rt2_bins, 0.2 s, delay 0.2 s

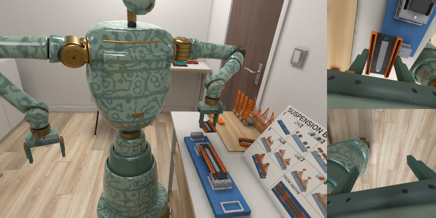R 152 -398 790, 0 0 -100, 0 -100 0, 110. L 267 322 875, -1 1 -100, -25 -97 -1, 58. Base. Camera 965 -249 1376, -81 38 -44, 40 92 5

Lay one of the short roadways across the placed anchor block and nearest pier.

0 128 128 128 128 128 128 0 136 116 121 129 127 127 128 128 128 128
